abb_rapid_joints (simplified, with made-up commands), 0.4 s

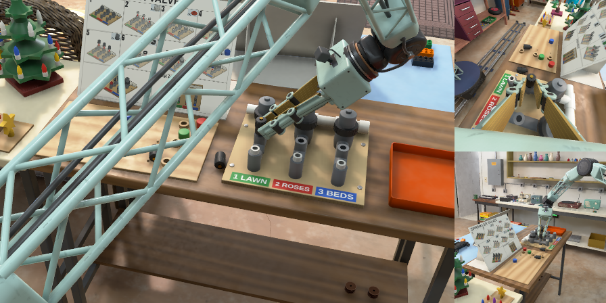R joints 50 66 68 36 79 -143, 718 -524 893, 19 69 -70, 96 -26 0, 24. Torso joints 177. Base. Camera -273 -190 1662, 75 -18 -63, -21 -98 3
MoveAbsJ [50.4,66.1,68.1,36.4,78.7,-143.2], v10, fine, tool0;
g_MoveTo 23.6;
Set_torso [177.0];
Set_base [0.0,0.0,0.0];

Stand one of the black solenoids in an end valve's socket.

MoveAbsJ [50.4,66.1,68.2,36.3,78.6,-143.2], v10, fine, tool0;
g_MoveTo 34.9;
Set_base [0.1,0.2,0.0];
